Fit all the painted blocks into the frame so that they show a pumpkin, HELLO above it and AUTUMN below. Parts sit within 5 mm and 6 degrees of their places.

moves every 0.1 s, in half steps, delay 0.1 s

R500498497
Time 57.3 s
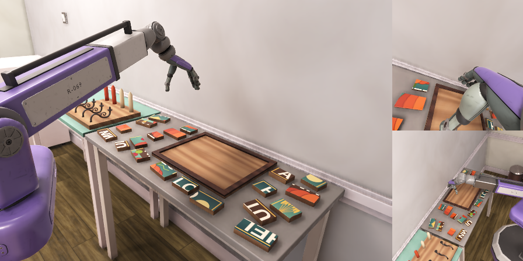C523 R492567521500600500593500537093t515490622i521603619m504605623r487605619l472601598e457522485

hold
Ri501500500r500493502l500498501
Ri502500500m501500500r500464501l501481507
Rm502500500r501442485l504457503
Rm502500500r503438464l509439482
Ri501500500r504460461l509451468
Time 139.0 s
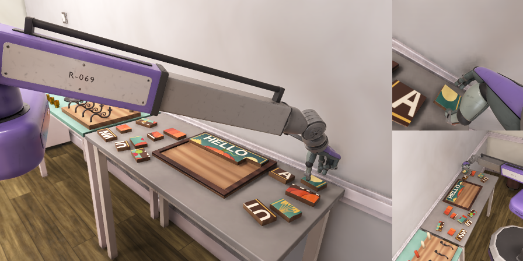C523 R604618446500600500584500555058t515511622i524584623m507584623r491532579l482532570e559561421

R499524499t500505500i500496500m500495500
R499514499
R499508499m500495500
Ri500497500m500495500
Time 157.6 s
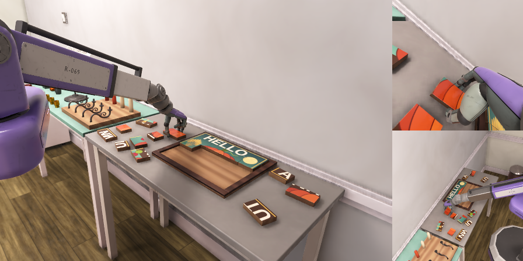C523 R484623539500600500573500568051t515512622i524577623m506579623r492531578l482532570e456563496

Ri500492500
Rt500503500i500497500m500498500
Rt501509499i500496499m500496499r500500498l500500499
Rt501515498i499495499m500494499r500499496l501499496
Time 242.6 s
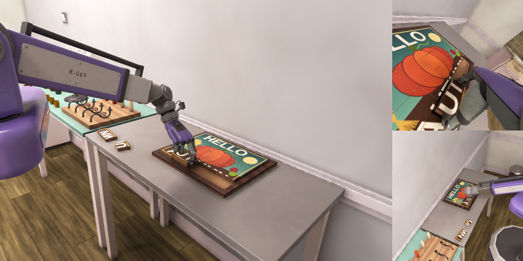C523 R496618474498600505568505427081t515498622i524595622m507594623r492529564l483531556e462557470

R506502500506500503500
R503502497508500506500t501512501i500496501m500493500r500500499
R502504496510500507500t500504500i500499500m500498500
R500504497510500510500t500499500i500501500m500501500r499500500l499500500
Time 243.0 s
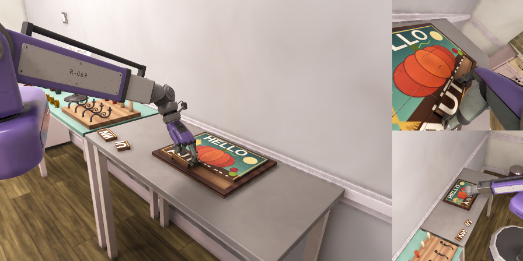C523 R497619475495599509568510427081t515498622i524595622m507594623r492529564l483531556e465557468

Rr499500500l499500500
Rt500499500i500501500m500501500r500500499l501500500
Rt500499500r501500500l501500500
R500498500t500497500i500503499m500503500
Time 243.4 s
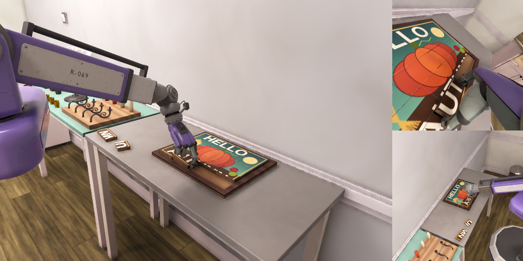C523 R497619475491599512567515428085t515497622i524597621m507596623r492529564l483531556e466556467

R494498506t500496500m500503500
R488500511t500498500i500503499m500504500r499500502l500500502
R488500508r499501507l500500505
Rt500501500
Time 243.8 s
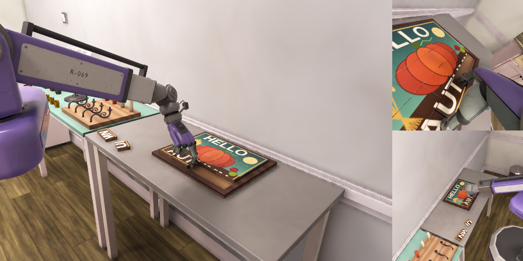C523 R495620476491599512567515428092t515493622i524600620m507600623r492529565l483531557e465556469

R503496494i500499500r500500503l500501504
R507496490r500500501l500500504
R507496490
Rr500501503l500500502
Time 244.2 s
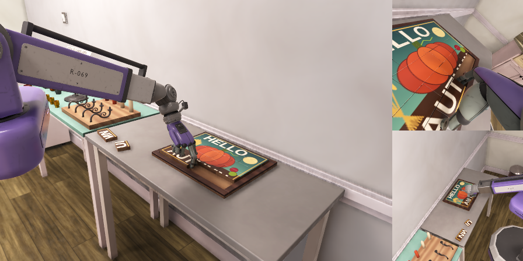C523 R496619475491599512567515428091t515494622i524600620m507601623r492529571l483531562e465556468

Rl499501504
Rr500501503l499502504
Rr499501505l500501506
Rr499501503l500501502
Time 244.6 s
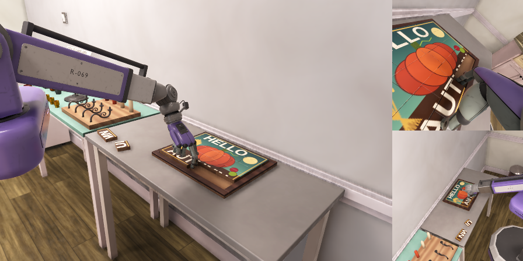C523 R496619475491599512567515428091t515494622i524599620m507601623r492530574l482532566e465556468

Rr499501503l500500502
Rr500500501l500500502
Rl500500501
Rl500500501
Rl500500501
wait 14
R501484499
R499468499
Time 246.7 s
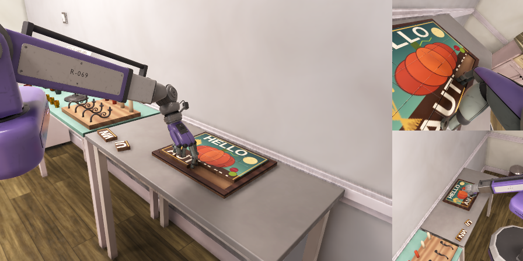C523 R496619475491599512567515428091t515494622i524599620m507601623r491531578l482532570e465555468

R487458504500502500500
R470456512499504499500t500501500i500488503m500498500
R443462527497508497500t500505500m500495500
R417470541494512497500t500508500m500492500
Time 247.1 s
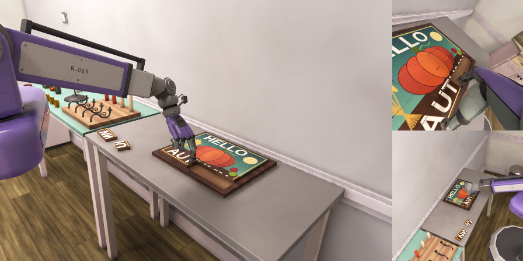C523 R493611477492599512566514426088t515494622i524594622m507600623r491531578l482532570e460549470

R393480553494516497500t500511500m500490500
R377486562494520497500t500503500i499500500m500499500
R370494563493520498500t500505500i500496500m500498500r500500498l501500499
R367498566492520497500t499500500i500499500m500498500r500500499l501500501
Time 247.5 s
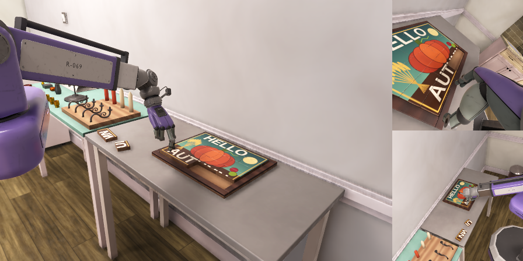C523 R472608487496600509558509419072t515503622i524588623m507592623r491531578l482532570e443548483

R367506566492520497500t500504500m500495500r500501500
R368514565493520498500t500501500i500501500m500499500r500500501
R380524559493518501500t500506500i500498500m500498500r500499498l500500499
R394530551493516501500t500502500i500501500m500498500r500500499l500501501
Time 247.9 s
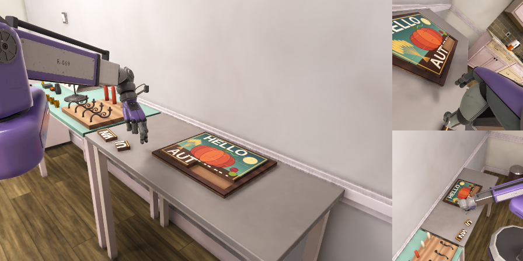C523 R447609500500600503547503412067t515506622i524586623m507589623r491532579l482532570e424551499

R423528538496512501500t500503500i500499500r500500499l500501500
R451522524497508500500t500499500i500502500l500500501
R477512511
R493504504
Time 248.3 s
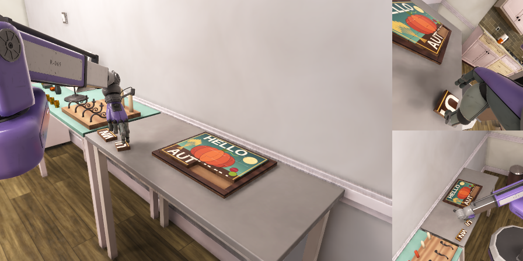C523 R434614506501600500540500409063t515509622i524586623m507587623r491532578l482532570e416556506

hold
hold
hold
R501512499501498501500
R501524499501496501500
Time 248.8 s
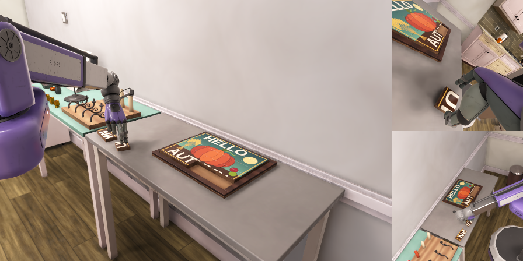C523 R433615507500600500540500409065t515508622i524587623m507587623r491532578l481532570e416557507

R500534500
R499532499t500502500i500502500m500498500
R499526499t500505500i500498500m500495500
R501516499500500500500t500505500i500498500
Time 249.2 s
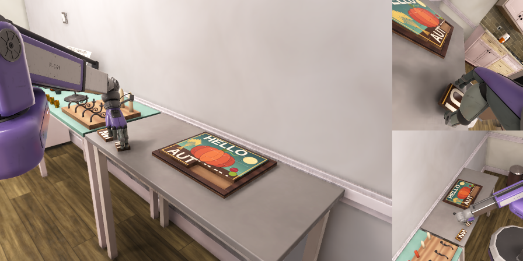C523 R433622507500600500542500409063t515509622i524588623m507586623r491532578l481532570e415562507

R501508499t500504500i500497500m500495500
Ri500497500m500495500
Ri500496500m500495500
Rt500497500i500496500m499500500
Rm500501500
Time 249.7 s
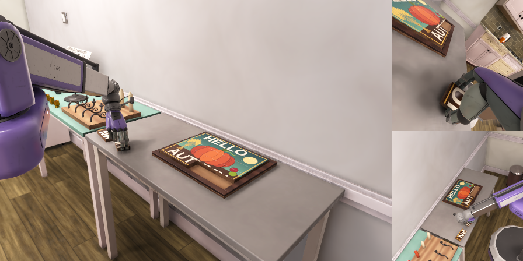C523 R433623507500600500542500409056t515510622i524582623m506581623r491532578l481532570e415563507

Ri500497500
Ri500496500
hold
Ri500497500
Rt500506500i500501500m500497500
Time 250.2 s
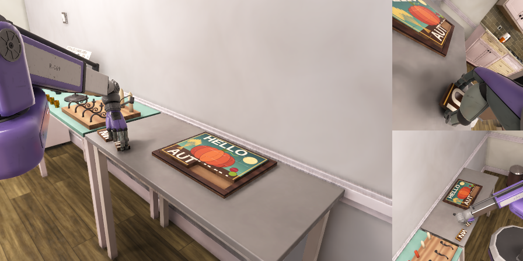C523 R433623507500600500542500409057t515509622i524579623m507582623r491532578l481532570e415563507

Rt500511499i500498500m500495499r500499497l501500498
R500490497t501515498i499496499m500493498r500499496l502499496
R500476497t501512498i499493499r500499496
R506458497500496500500t501512499i499491500m499492499r500499496l502500496
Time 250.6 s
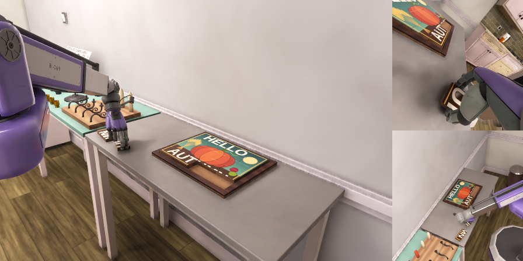C523 R433621507500600500542500409053t515513622i524580623m507580622r492531575l483531567e415562507

R514446495500490500500r500499496l502500496
R533444488500476500500r500499496
R553450480500462500500t500513498m500494499r500499496l501499496
R573460475500446500500
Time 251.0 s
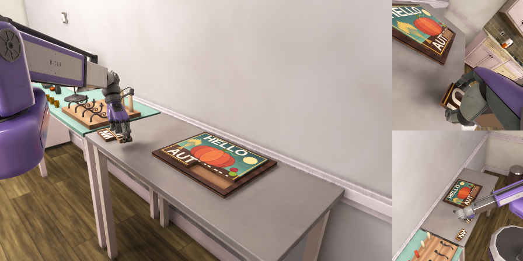C523 R438611505499600500554500416052t515512622i523579623m506579623r492529571l484531562e417553502

R584474472501436499500i500493499r500499496l500500497
R588486471501428499500r500499496l500500497
R587494472501424499500
R581498472500424497500r500500496l500501498
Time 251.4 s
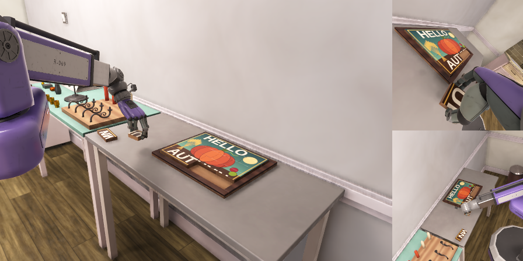C523 R455608500499600500585501448052t515512622i524579623m506580623r492528567l483530558e424549488

R577500476500426497500
R571500479501426499500
R567500480501424499500m500493499r500500497
R563498479501424499500
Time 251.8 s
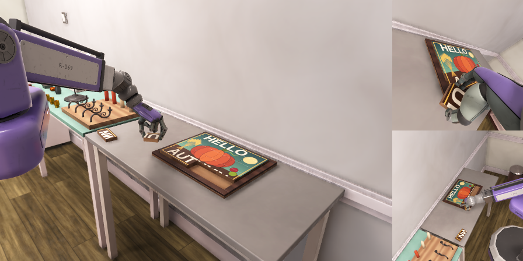C523 R468608496499600499600501495052t515512622i524579623m506580623r492529565l483531557e433549472

R558498480501424499500
R556500483501426499500
R553502486503426500500
R551502487503426500500
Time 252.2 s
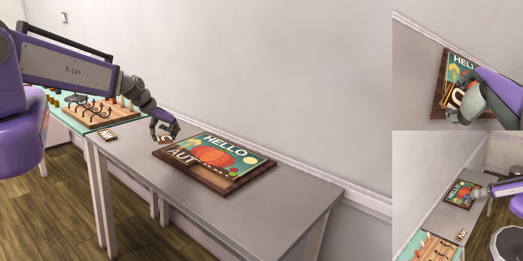C523 R479608493499600499590501543052t515512622i524579623m506580623r492528564l483531556e445548458

R547500483503424500500
R542498477501426499500
R537496470501426499500
R538496467503426500500
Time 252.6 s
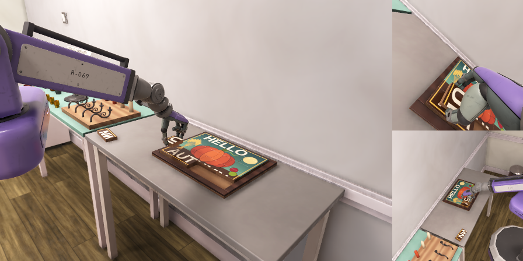C523 R487608489499600499559501581052t515512622i524579623m507580623r492528564l483531556e459548447

R536496465503426500500
R536498465503426500500
R536498463501424499500t502513498i499492500
R535498458500424500500
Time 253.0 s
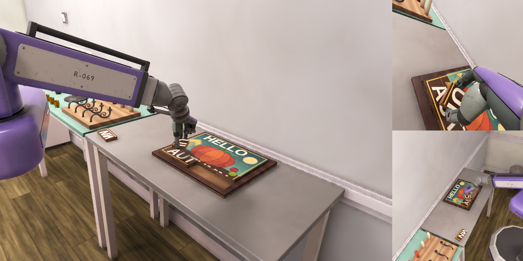C523 R494608483500600500513500599052t515512622i524579623m507580623r492528564l483531556e476549440

R538498453500426500500
R538502447500426500500
R540510443500426500500
R538518441499428501500
